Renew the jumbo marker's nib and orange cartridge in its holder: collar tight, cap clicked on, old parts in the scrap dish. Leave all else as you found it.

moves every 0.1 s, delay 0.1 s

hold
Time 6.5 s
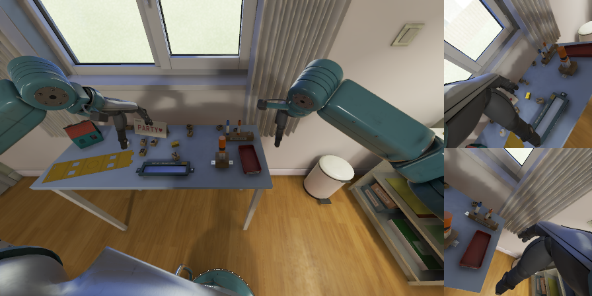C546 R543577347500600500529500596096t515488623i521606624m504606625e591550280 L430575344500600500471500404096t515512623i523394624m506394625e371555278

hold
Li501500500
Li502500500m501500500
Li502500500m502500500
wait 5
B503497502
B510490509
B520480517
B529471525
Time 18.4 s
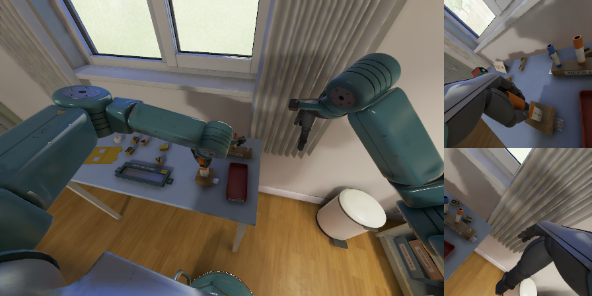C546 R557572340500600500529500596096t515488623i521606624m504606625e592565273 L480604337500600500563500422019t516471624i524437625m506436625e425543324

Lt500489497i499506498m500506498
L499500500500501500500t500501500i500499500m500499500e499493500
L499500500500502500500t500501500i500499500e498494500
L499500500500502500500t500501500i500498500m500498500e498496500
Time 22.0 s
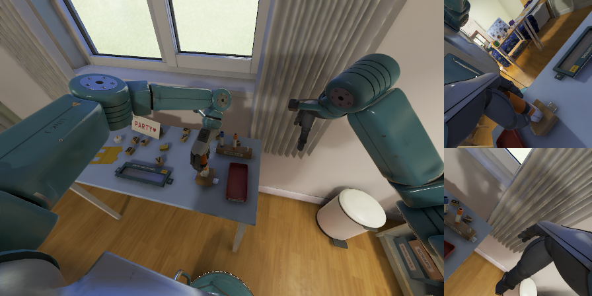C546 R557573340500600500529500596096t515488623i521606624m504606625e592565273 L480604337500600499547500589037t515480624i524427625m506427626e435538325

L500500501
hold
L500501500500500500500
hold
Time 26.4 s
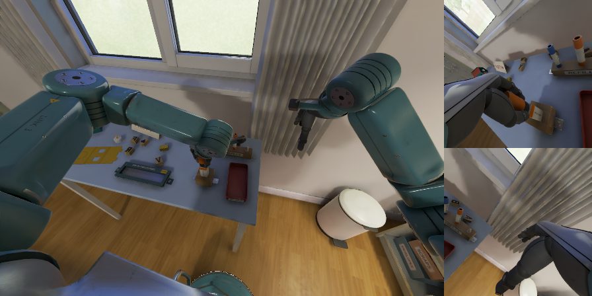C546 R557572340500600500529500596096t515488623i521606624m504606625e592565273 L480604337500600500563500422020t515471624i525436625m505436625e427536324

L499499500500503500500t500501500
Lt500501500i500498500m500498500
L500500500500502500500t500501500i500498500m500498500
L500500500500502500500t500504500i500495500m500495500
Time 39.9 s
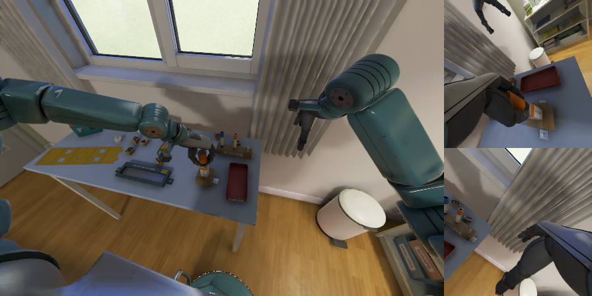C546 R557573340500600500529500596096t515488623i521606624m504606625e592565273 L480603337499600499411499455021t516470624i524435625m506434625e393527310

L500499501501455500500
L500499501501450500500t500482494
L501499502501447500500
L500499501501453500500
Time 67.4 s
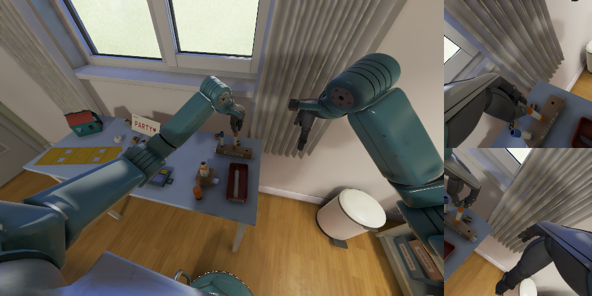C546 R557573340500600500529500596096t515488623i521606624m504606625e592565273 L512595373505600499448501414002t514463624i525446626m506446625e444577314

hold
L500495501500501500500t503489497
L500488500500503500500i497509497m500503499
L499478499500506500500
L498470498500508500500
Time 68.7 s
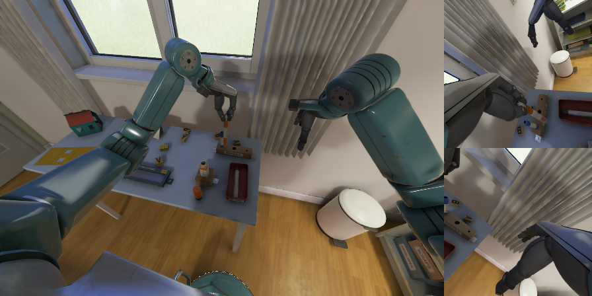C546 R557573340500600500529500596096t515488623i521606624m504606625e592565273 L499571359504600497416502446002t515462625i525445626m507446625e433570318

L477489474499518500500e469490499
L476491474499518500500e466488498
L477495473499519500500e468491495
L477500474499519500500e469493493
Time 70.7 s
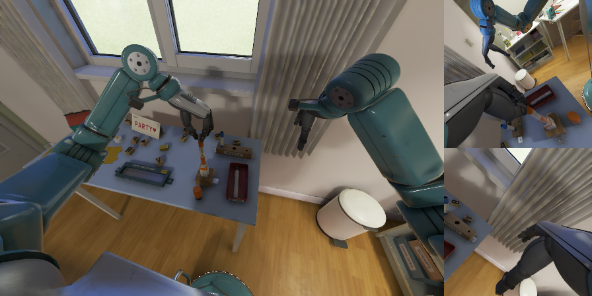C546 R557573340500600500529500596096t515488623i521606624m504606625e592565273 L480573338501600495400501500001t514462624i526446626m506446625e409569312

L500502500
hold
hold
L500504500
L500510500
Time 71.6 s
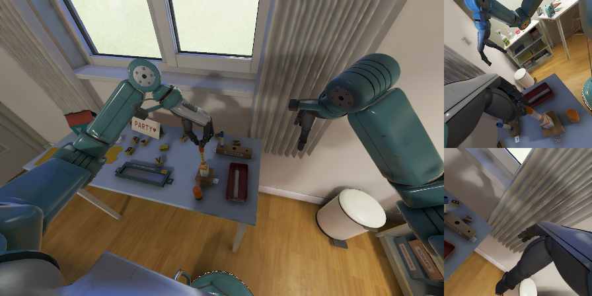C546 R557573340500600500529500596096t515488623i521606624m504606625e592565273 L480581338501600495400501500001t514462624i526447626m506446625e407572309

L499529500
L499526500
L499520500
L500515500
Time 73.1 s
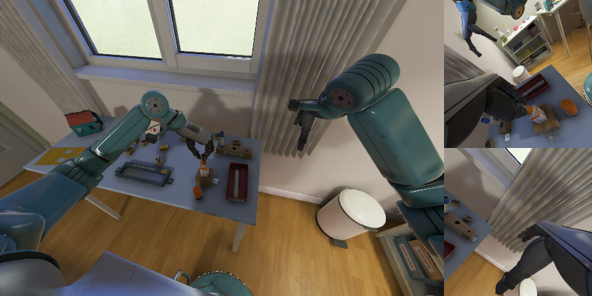C546 R557573340500600500529500596096t515488623i521606624m504606625e592565274 L480597338502600496400502500002t514464625i525446626m506447624e404579303

Lt501502500i500497500m500496501
Lt501502500i500497500m500495501
Lt501508500i501489500m500487503
Lt501513499i500482499m501479503
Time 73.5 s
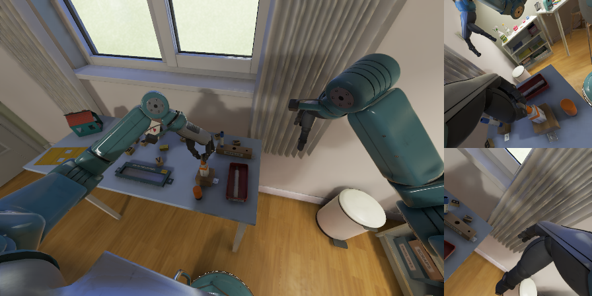C546 R557573340500600500529500596096t515488623i521606624m504606625e592565274 L479598338502600496400502500006t514466625i525444626m506446622e404579303

Lt501515499i499478498m501473503
Lt501516500i498481500m501467503
Lt500515500i499486500m500483500
Li500493501m500496500
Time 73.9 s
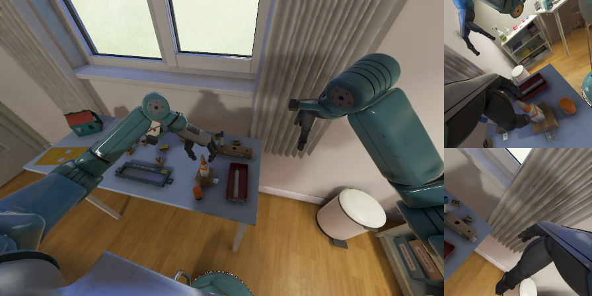C546 R557573340500600500529500596096t515488623i521606624m504606625e592565273 L479599338501600496400501500053t515484624i524419625m507414625e404579302

Lt500505500
hold
hold
hold
hold
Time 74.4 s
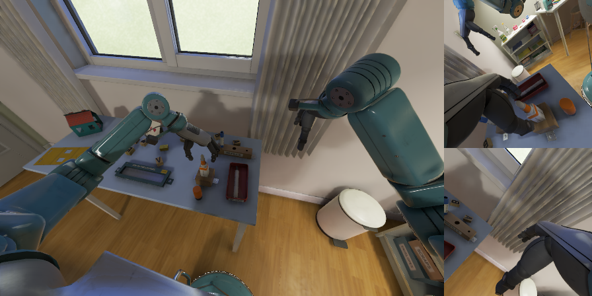C546 R557573340500600500529500596096t515488623i521606624m504606625e592565273 L479599338501600496400501500062t515492624i524414625m507414625e404579302

L501499500
L501498500
L501497500
L501492500
L500483500
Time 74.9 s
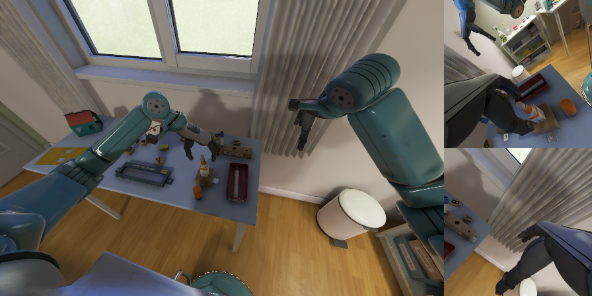C546 R557573340500600500529500596096t515488623i521606624m504606625e592565273 L480598338501600496400501500062t515492624i524414625m507414625e405579302

L498475496500501500500
L496471488500502500500
L494477475501504501500
L490493461502507501500
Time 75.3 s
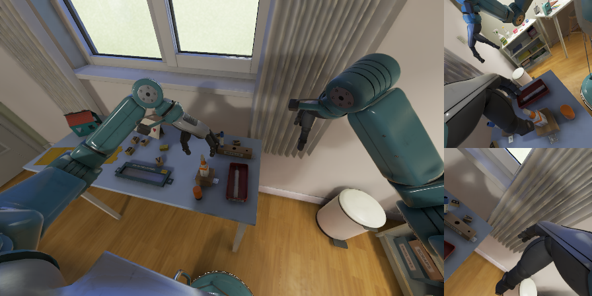C546 R557573340500600500529500596096t515488623i521606624m504606625e592565273 L478586333501600497400501503062t515492624i524414625m507414625e403575305

L490513458502508500500
L492532466501508500500
L495544479501506500500
L498550491501504500500
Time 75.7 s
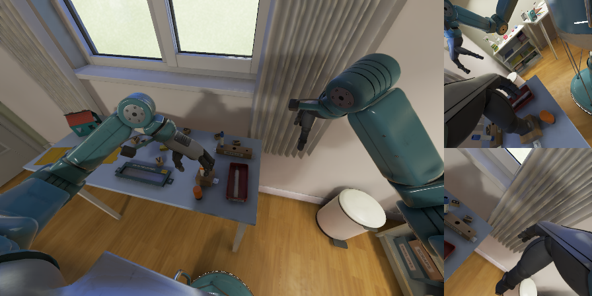C546 R557573340500600500529500596096t515488623i521606624m504606625e592565273 L475598319500600499401500514062t515492624i524414625m507414625e395579295

L499544497501503500500
L500532500
L500518500500501501500
L500507500
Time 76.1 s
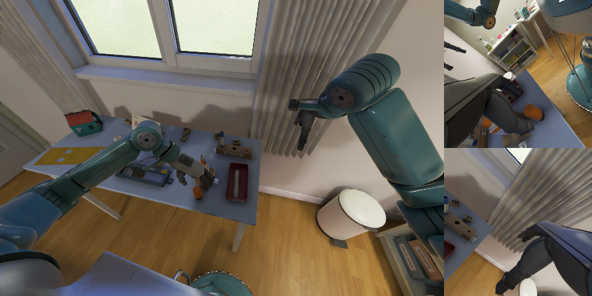C546 R557573340500600500529500596096t515488623i521606624m504606625e592565273 L475611318500600500401500516062t515492624i524414625m507414625e393583289

hold
hold
L500505500t500496500i500503500m500503500
L500513500t500491500i500508500m500508500
L500523500t500488500i500512500m500512500
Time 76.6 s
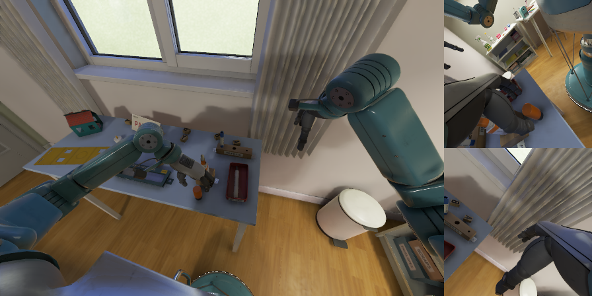C546 R557573340500600500529500596096t515488623i521606624m504606625e592565273 L474613318500600500401500517061t515491624i524415625m507415625e394583289

L500530501t500489500i500512500m500512500
L500533500t500490500i500512500m500512500
L500529500t500491500i500512500m500512500
L500520500t500490500i500506500m500505500e503508492
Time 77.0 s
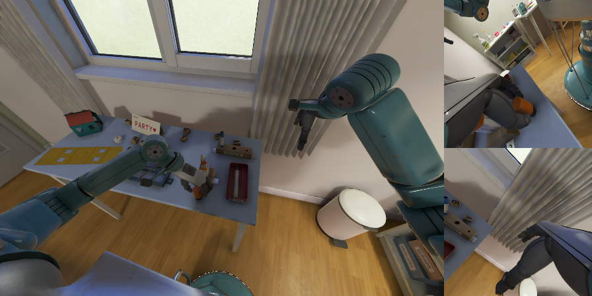C546 R557573340500600500529500596096t515488623i521606624m504606625e592565273 L474624318500600500401500517033t515478624i524429626m507429625e394587285

L500511500t500497500i500505500m500505500
L500506500t501497499i499503499m500502499
L500503500500500500500t501491497i499506498m500505498
Lt502482494i498509497m499508497
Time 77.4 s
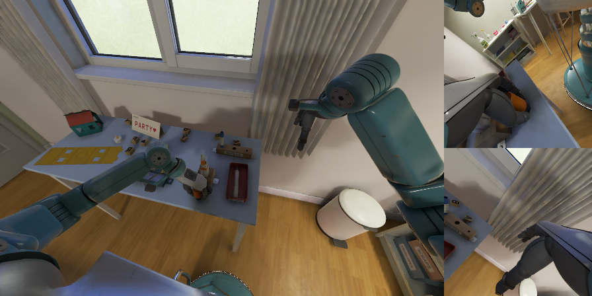C546 R557573340500600500529500596096t515488623i521606624m504606625e592565274 L475630318500600500401500517022t515474624i524436625m507436625e395589283

L499502500t502481494
Lt502480494i499510497m499509497
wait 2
Li498510497
hold
L499501500
L499497500
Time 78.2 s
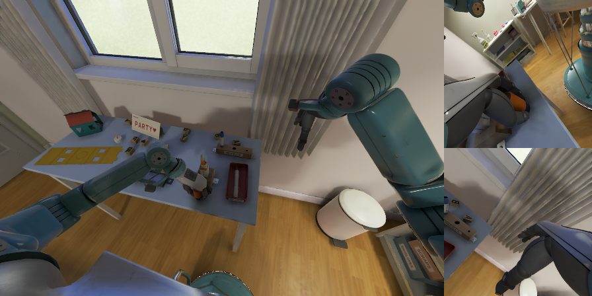C546 R557573340500600500529500596096t515488623i521606624m504606625e592565273 L475630318500600500401500517020t515472624i524437625m506437624e395589283

L499491500500499500500
L500478501500495500500
L500466500500489500500
L500455500500485500500
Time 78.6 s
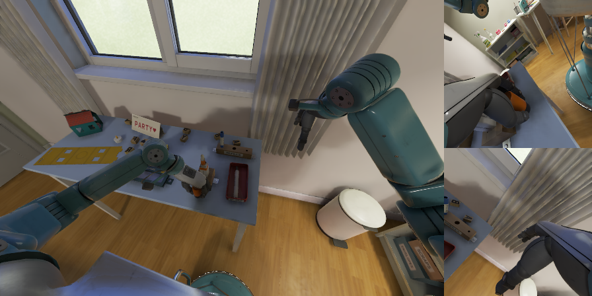C546 R557573340500600500529500596096t515488623i521606624m504606625e592565273 L475624318500600500401500512020t515472624i524437625m505437625e394588284

L500449500500482500500
L500446500500481500500
L500448500500481500500
L501454502500481500500
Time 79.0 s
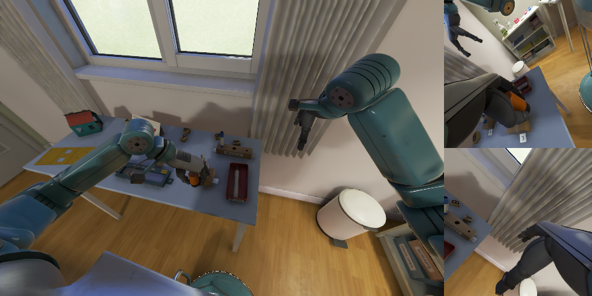C546 R557573340500600500529500596096t515488623i521606624m504606625e592565273 L474602318500600501401500486020t515472624i524437625m505437625e391582287

L502463504499480500500e509494517
L502474506499480500500e511498514
L502483508500480500500
L503490510500481500500
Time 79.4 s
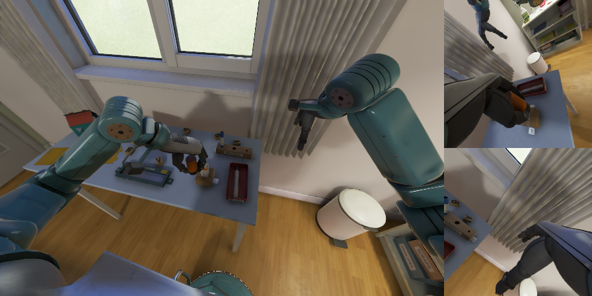C546 R557573340500600500529500596096t515488623i521606624m504606625e592565273 L475588320500600500409500458020t515472624i524437625m505437625e394579294

L503493511500481500500
L503495511500481500500
L503497510500481500500
L503498511500481500500
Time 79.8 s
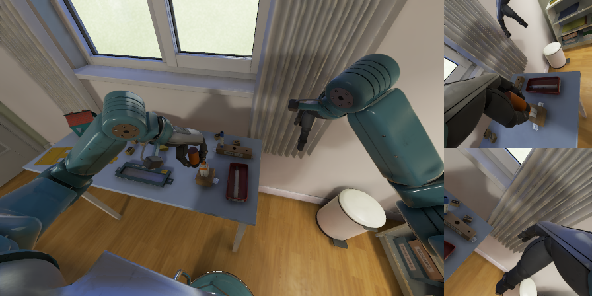C546 R557573340500600500529500596096t515488623i521606624m504606625e592565273 L476585325500600500425500434020t515472624i524437625m505437625e399579299

L503499511500481500500e507492511
L504500512500481500500e502484514
L503500512500480500500e502482515
L503500512500480500500e504483515
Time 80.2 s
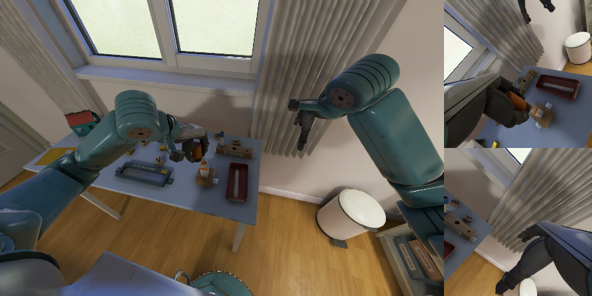C546 R557573340500600500529500596096t515488623i521606624m504606625e592565273 L478585329500600500446500416020t515472624i524437625m505437625e403576304

L503500511501481500500e506483514
L503501510500481500500e507483514
L503501510500481500500e509484514
L503502509500481500500e510484513
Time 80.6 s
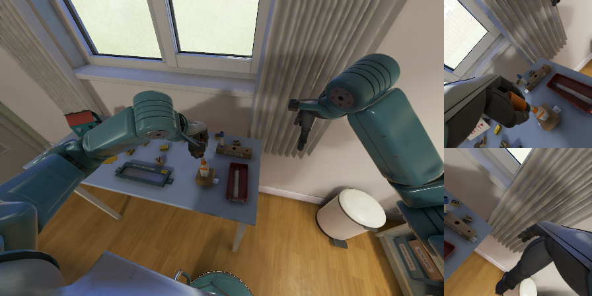C546 R557573340500600500529500596096t515488623i521606624m504606625e592565273 L479585334500600500472500404020t515472624i524437625m505437625e405569310

L502504507500481500500e510485512
L501505505500481500500e511486511
L501505504500481500500e512486511
L501506503500480500500e512483511
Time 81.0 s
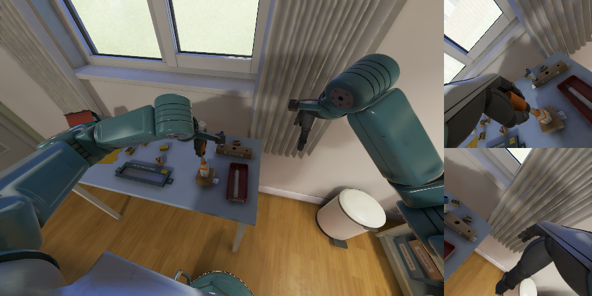C546 R557573340500600500529500596096t515488623i521606624m504606625e592565273 L480587337500600500500500400020t515472624i524437625m505437625e410563315

L501507501500481500500t501481495i498511497m501509497e511476511
L501508501500481500500e510473511
L500508501500481499500e512472510
L500508500500480500500e514474510
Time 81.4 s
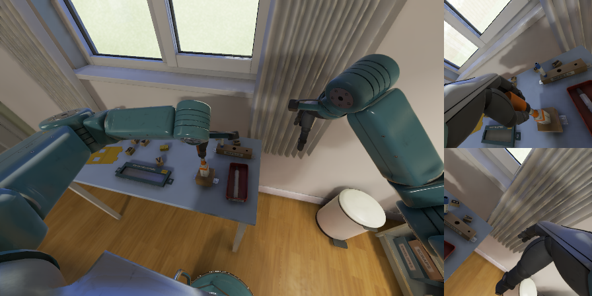C546 R557573340500600500529500596096t515488623i521606624m504606625e592565273 L480590338500600500528500404020t514472624i524437625m507437625e415554320

L500508500500480500500e516478508
L500508500500481500500e515482506
L500507500500483500500e514486505
L500506500500487500500e511490504
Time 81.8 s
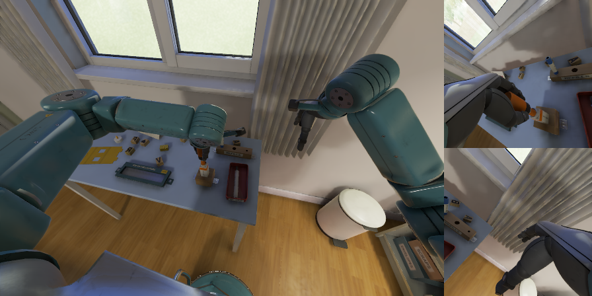C546 R557573340500600500529500596096t515488623i521606624m504606625e592565273 L480594338500600500557500418020t514472624i524438625m507437625e422543323

L500504500500492500500e507495502
L500502500500496500500e503497501
L500500500t503480494m499509496e501499500
hold
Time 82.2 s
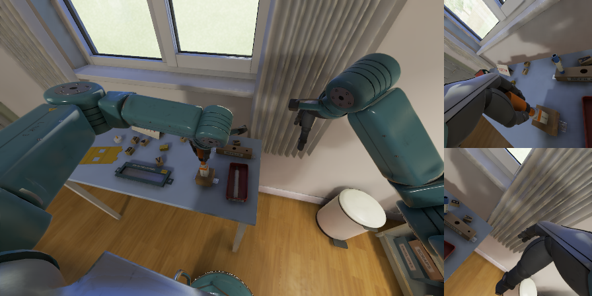C546 R557573340500600500529500596096t515488623i521606624m504606625e592565273 L480595338500600500563500422020t514472624i524437625m507437625e424541324

hold
L501502500
L501503500e501496501
L500506500e501494501
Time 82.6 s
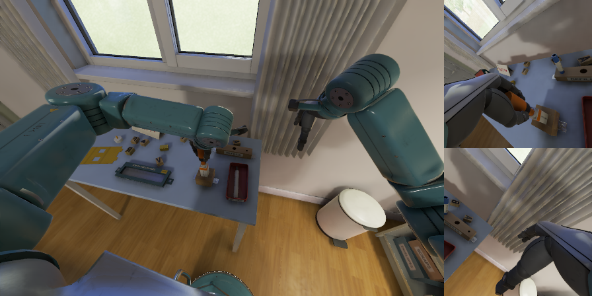C546 R557573340500600500529500596096t515488623i521606624m504606625e592565273 L480595338500600500563500422020t514472624i524437625m506437625e424541324

L500508500e501496500
L500510500e501497500
L500510500e502498500
L500509500e502497501
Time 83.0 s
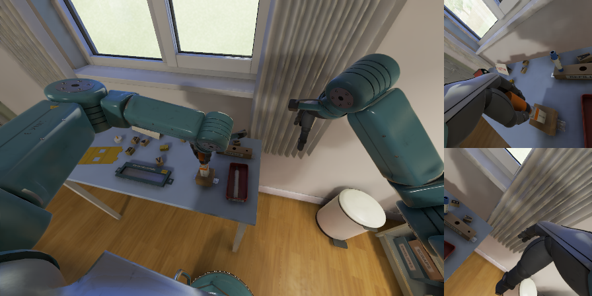C546 R557573340500600500529500596096t515488623i521606624m504606625e592565274 L480599338500600500563500422020t514472624i524437625m506437625e425540324

L500508500e502496501
L500507500e502497500
L500505500e502495500
L500504500e502495500
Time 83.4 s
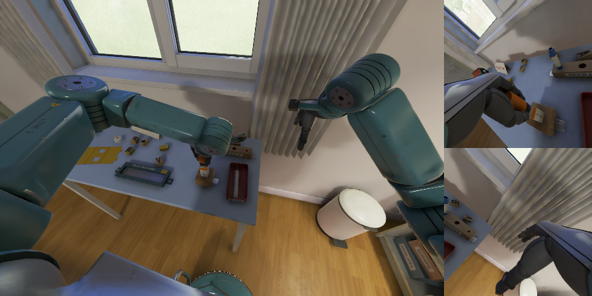C546 R557573340500600500529500596096t515488623i521606624m504606625e592565273 L480602338500600500563500422020t514472624i524437625m506437625e426538324

Le502494501
L500502500
Lt504480494
hold
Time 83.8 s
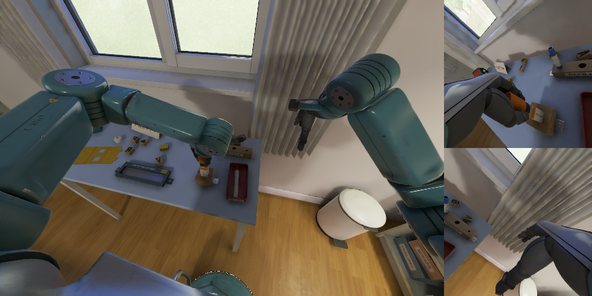C546 R557573340500600500529500596096t515488623i521606624m504606625e592565273 L480602338500600501563501422020t514472624i524438625m506437625e427536324

hold
L500502500499512500500
L500502500499526500500
L500502500500540499500e469490492
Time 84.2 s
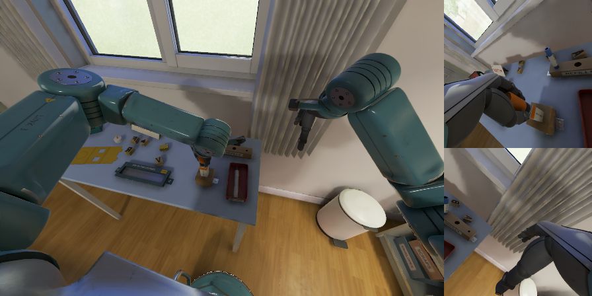C546 R557572340500600500529500596096t515488623i521606624m504606625e592565274 L480602338500600500554500416020t515472624i524438625m506437625e425535324

L500502500500549499500
L500502499500554500500
L500502499500556500500e450495477
L500503499500556500500
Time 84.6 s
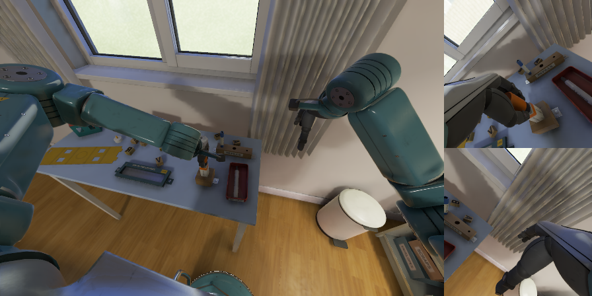C546 R557572340500600500529500596096t515488623i521606624m504606625e592565273 L480602338500600500486500401020t516472624i524438625m506437625e409532319

L500503499500554500500
L500503499499548500500e478489485
L499503499499541500500e494481493
L499502498500536500500
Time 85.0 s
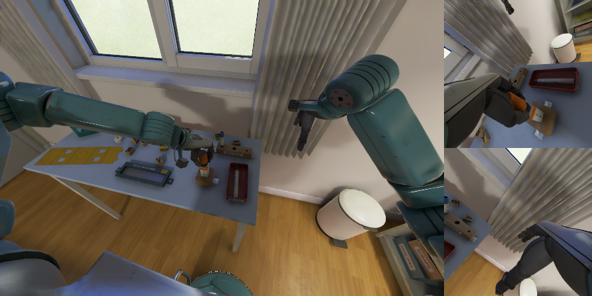C546 R557573340500600500529500596096t515488623i521606624m504606625e592565273 L480603338500600500424500436020t516472624i524438625m506437625e395529311

L499502499500532500500
L499502500500528500500e504498502
L499502500500526500500e499514502
L499502500500527500500
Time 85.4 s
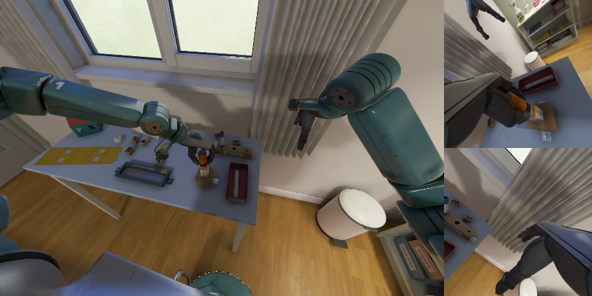C546 R557573340500600500529500596096t515488623i521606624m504606625e592565274 L480603338500600500403500475020t516472624i524437625m506437625e396523311

L499503500500531500500
L499502500500538500500
L499502500500543500500
L499502500500548500500t501480493m500508497
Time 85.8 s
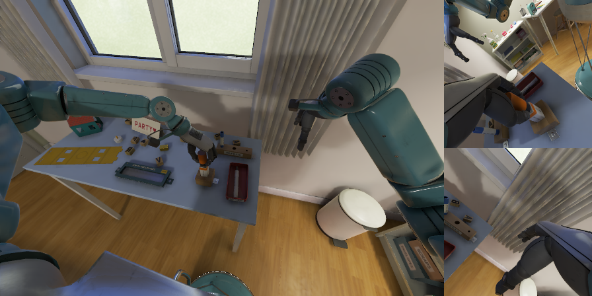C546 R557573340500600500529500596096t515488623i521606624m504606625e592565274 L480603338500600500403500523020t516472624i524437625m506437625e397531313

L499502500500553500500e538511520
L500502500500556500500
L500502500500556501500
L499502500500555501500e550503515
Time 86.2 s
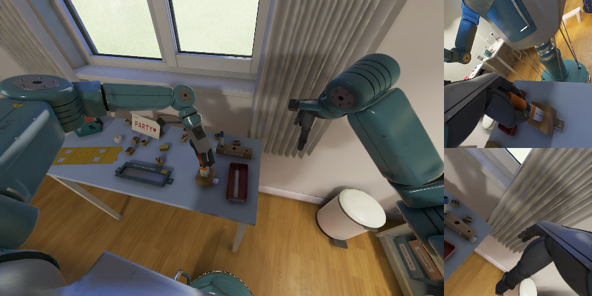C546 R557573340500600500529500596096t515488623i521606624m504606625e592565273 L480603338501600500445500584020t516472624i524437625m507437625e411536320

L499502500500555500500
L500502500500556500500e544499507
L500502500501554501500
L500501501501545501500
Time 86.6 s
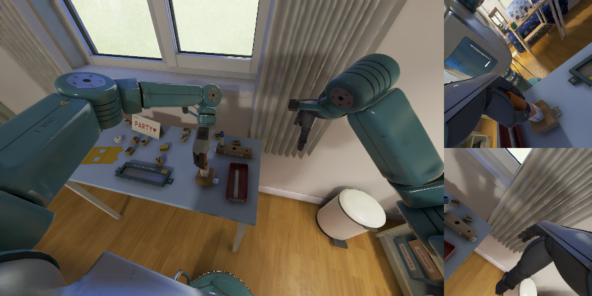C546 R557573340500600500529500596096t515488623i521606624m504606625e592565273 L480603337501600500521500598020t516472624i524437625m507437625e430537325

L500501501500533500500e518497501
L500501501500518500500
Lt501481494
hold
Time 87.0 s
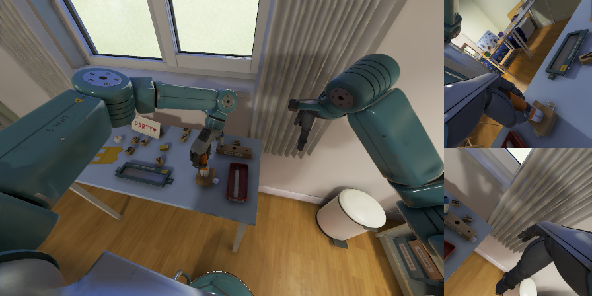C546 R557573340500600500529500596096t515488623i521606624m504606625e592565274 L480603338500600500557500582020t515472624i524437625m507437625e438536325

hold
L500502500t501487497i498508498m500506498
L500502500500498500500t500496499i499502499m500502499
Lt500501500i500499500m500499500
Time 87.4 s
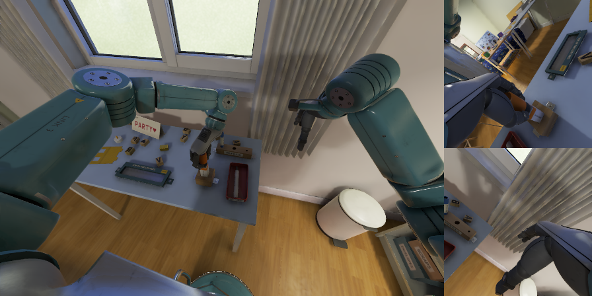C546 R557573340500600500529500596096t515488623i521606624m504606625e592565274 L480603338500600500557500582021t515472624i524437626m507437625e439536325

L500502500500498499500t500501500i500499500m500499500
L500502500500498499500t500501500i500498500m500498500
L500502500500498500500t501502500i500498500m500498500
L500501500500498500500t501506500i500492500m500493500
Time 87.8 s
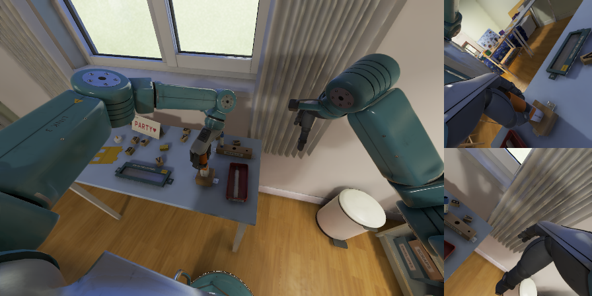C546 R557573340500600500529500596096t515488623i521606624m504606625e592565273 L480603338500600500555500584025t515474624i524434626m507434625e438536325

L500500500500496500500t501507500m500492500
L500500500500487500500t500503500m500495500
L500500500500476500500
L500500500500463500500e480501499
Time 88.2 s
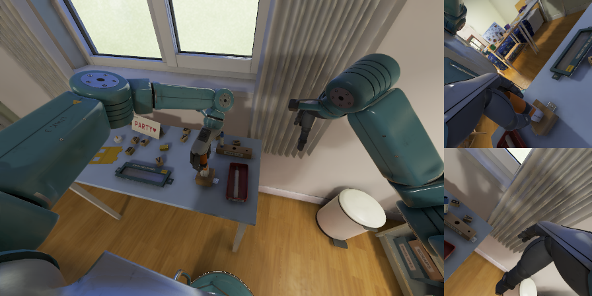C546 R557573340500600500529500596096t515488623i521606624m504606625e592565273 L480604338500600500543500590038t515480624i524427626m507427625e437537325

L500500500500453500500
L500500500500448500500e461500494
L499500500500447500500
L499500500500448500500e455498488
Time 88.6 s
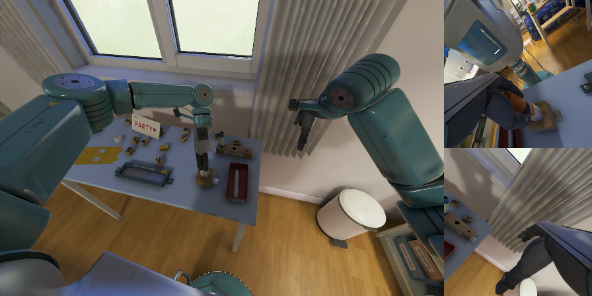C546 R557573340500600500529500596096t515488623i521606624m504606625e592565273 L480604338500600501476499597037t515479624i524427626m507427625e425537324

L500500500500448499500
L500500500500448499500e456493482
L500500500500448499500
L500500500500451499500
